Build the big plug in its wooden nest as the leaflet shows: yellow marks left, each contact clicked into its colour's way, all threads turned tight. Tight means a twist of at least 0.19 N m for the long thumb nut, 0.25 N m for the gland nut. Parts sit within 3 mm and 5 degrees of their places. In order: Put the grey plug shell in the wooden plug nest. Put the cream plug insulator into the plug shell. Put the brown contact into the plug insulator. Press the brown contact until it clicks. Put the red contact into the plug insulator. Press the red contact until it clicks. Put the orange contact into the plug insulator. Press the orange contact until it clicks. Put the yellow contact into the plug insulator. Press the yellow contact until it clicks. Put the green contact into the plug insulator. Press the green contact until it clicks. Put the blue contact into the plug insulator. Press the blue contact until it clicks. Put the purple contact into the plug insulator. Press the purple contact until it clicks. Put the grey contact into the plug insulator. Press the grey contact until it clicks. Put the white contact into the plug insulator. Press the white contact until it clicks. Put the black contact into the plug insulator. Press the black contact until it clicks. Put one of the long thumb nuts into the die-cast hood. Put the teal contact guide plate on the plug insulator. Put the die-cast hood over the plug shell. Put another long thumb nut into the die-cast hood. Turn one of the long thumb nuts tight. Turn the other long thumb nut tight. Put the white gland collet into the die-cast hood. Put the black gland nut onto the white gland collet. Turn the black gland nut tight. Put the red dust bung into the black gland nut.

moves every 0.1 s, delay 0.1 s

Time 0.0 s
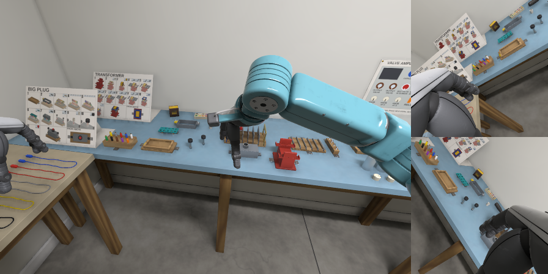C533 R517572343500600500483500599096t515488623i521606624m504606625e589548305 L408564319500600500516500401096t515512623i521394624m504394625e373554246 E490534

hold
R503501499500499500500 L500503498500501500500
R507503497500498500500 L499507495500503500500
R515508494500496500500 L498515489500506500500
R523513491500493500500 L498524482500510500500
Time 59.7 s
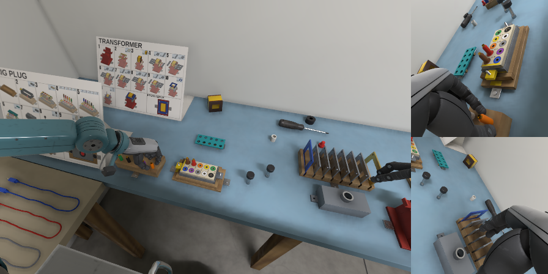C548 R604594288501600500474500597096t515488623i521606624m504606625e633536197 L456629335500600500418500443008t515470624i515436626m506456574e382549287 E515548

Lt500496500i501507499
Lt500494500i501507500
Li500506500
Lt500497499i500503499
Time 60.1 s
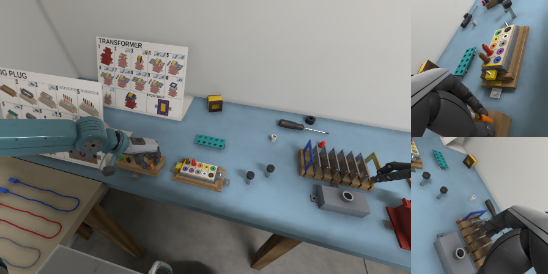C548 R604594288501600500474500597096t515488623i521606624m504606625e633536197 L456629335500600500418500443001t515466625i516443626m506456574e382549287 E515548

Lt500495498i500505497m500500497
hold
L500497500t500490498i501509498m500500497
L500492500m500500497
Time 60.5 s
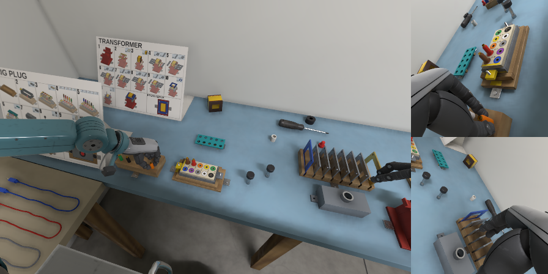C548 R604594288501600500474500597096t515488623i521606624m504606625e633536197 L456629335500600499418500443001t515465625i516443625m506456572e382549287 E515548

L500483500
L500473500t501492498m500500497
L500463500
L502456500m500500497e494484494
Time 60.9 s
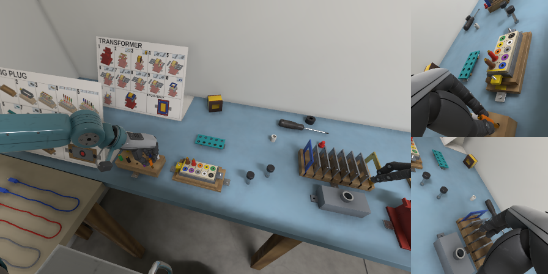C548 R604594288501600500474500597096t515488623i521606624m504606625e633536197 L456620335500600500418500443000t515464625i516443627m506456569e380545284 E515548

L513461500
L531474500
L545487500
L551496501
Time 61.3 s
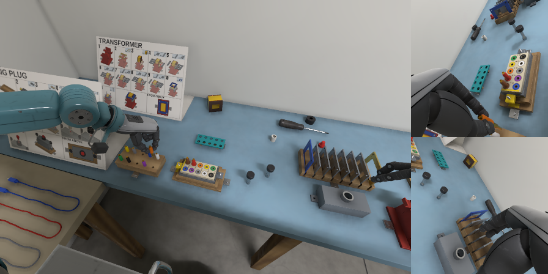C548 R604594288501600500474500597096t515488623i521606624m504606625e633536197 L465606335500600500418500443000t515464625i516443627m506456566e384543291 E515548

L553499500
L552500500
L547502500e538506529
L540506500
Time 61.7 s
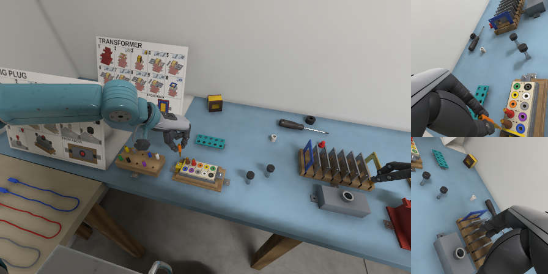C548 R604594287501600500474500597096t515488623i521606624m504606625e633536197 L487606335500600499418500443000t515464625i516443627m506456566e399546305 E515548

L527513500
L512522500
L502524499
L499519500
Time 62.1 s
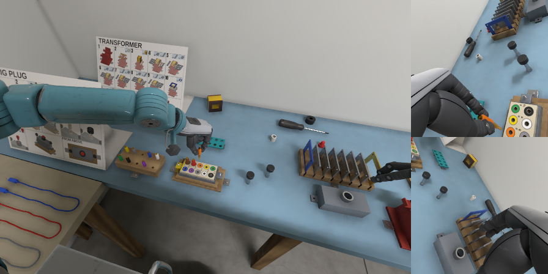C548 R604594288501600500474500597096t515488623i521606624m504606625e633536197 L497613335500600499418499443000t515464625i516443627m506456566e406551308 E515548

L500511500
L500505500
hold
hold
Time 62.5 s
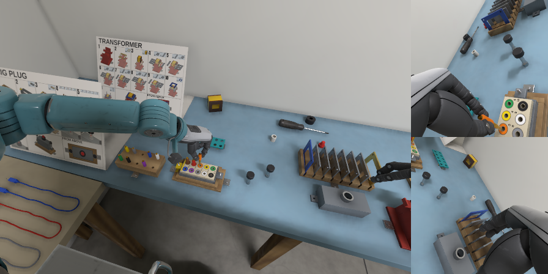C548 R604594288501600500474500597096t515488623i521606624m504606625e633536197 L497617335500600499418500443000t515464625i516443627m506456566e406553308 E515548

L500503500
L501506500
L501508500
L501509500
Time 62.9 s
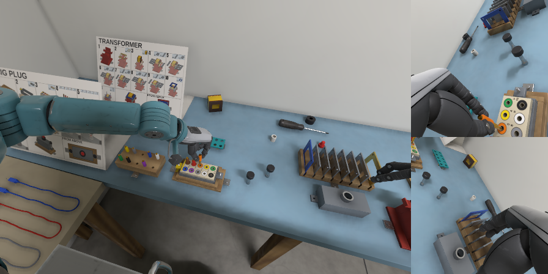C548 R604594288501600500474500597096t515488623i521606624m504606625e633536197 L497619335500600499418500443000t515464625i516443627m506456566e407554308 E515548

L500512500
L500515500
L500514500
L500511500
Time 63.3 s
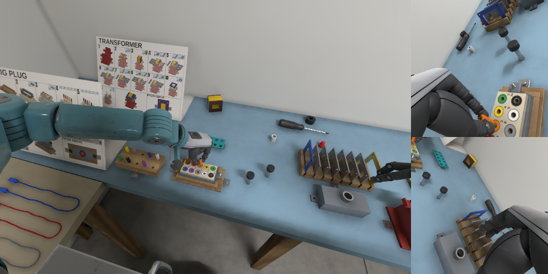C548 R604594288501600500474500597096t515488623i521606624m504606625e633536197 L497625335500600499418500443000t515464625i516443627m506456566e408557308 E515548

L500506500
hold
hold
Lt501494499i501507498
Lt500498499i500502499
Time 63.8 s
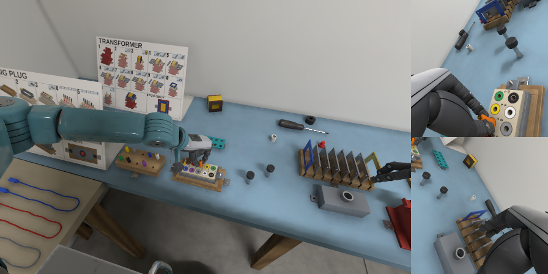C548 R604594288501600500474500597096t515488623i521606624m504606625e633536197 L497626335500600500418500443000t515465625i516443627m506456566e408558308 E515548

Lt500501500i500499500
Lt500501500i500498500
Lt500502500i500498500
Lt500502500i499498500
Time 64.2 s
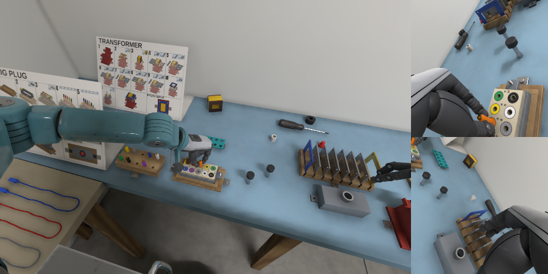C548 R604594288501600500474500597096t515488623i521606624m504606625e633536197 L497626335500600499418500443002t515466625i516442627m506456566e408558307 E515548

L500500500t500505499i499494499m500500501
Lt500505499i499493499m500500502
Lt500503499i499495499m500499504
Li500498500m500499504
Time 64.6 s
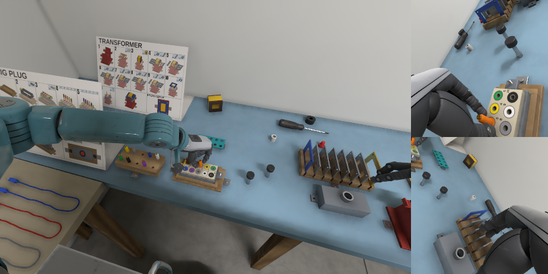C548 R604594288501600500474500597096t515488623i521606624m504606625e633536197 L497626335500600499418500443009t515471625i515437626m506456568e408558307 E515548

Lm500500502
Lt500499500m500500502
L500499500m500500502
L500494500e500494502
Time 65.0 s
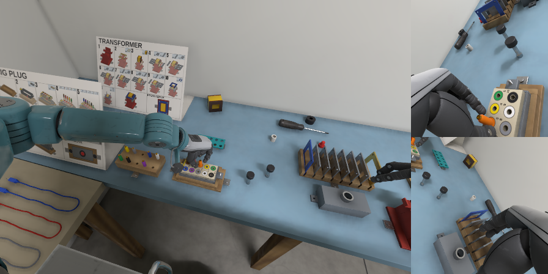C548 R604594288501600500474500597096t515488623i521606624m504606625e633536197 L497626335500600499418500443010t515471624i515435626m506455571e408558307 E515548

L499487500m500500502
L494484496
L488484492
L488493492501499500500m500501501
